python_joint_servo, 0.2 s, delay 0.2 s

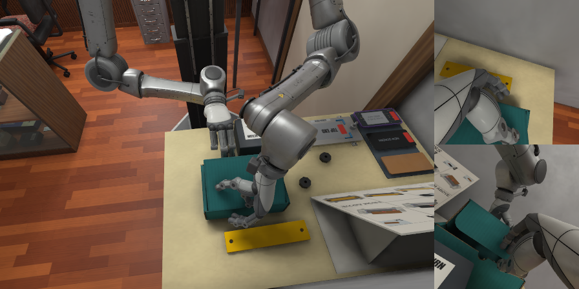R joints 14 20 -70 97 -63 -78 96, 520 -36 902, 69 -8 -72, 71 -8 70, 19, tips 16 32 135, 26 68 136, 6 66 134, -11 43 71. L joints 42 16 -50 83 44 -70 98, 648 -67 898, -28 -70 -65, -74 -28 61, 70, tips 12 -8 134, 25 -94 135, 7 -94 135, -10 -44 72. Torso joints 850. Base. Camera 810 -116 1423, -54 10 -84, 22 98 -2
right.servo_j([0.242, 0.344, -1.229, 1.692, -1.104, -1.360, 1.668])
right.gripper.move(0.019)
right.move_thumb(0.016, 0.032, 0.135)
right.move_index(0.026, 0.068, 0.136)
right.move_middle(0.006, 0.066, 0.134)
right.move_ring(-0.011, 0.043, 0.071)
left.servo_j([0.740, 0.281, -0.865, 1.455, 0.773, -1.218, 1.712])
left.gripper.move(0.070)
left.move_thumb(0.012, -0.008, 0.134)
left.move_index(0.025, -0.094, 0.135)
left.move_middle(0.007, -0.094, 0.135)
left.move_ring(-0.010, -0.044, 0.072)
torso.move(0.850)
base.move(0.000, 0.000, 0.000)

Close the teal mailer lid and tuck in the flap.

right.servo_j([0.224, 0.338, -1.236, 1.695, -1.121, -1.375, 1.669])
right.gripper.move(0.021)
right.move_thumb(0.016, 0.033, 0.135)
right.move_index(0.026, 0.069, 0.136)
right.move_middle(0.006, 0.071, 0.136)
left.servo_j([0.695, 0.302, -0.927, 1.528, 0.616, -1.151, 1.722])
left.move_index(0.025, -0.093, 0.135)
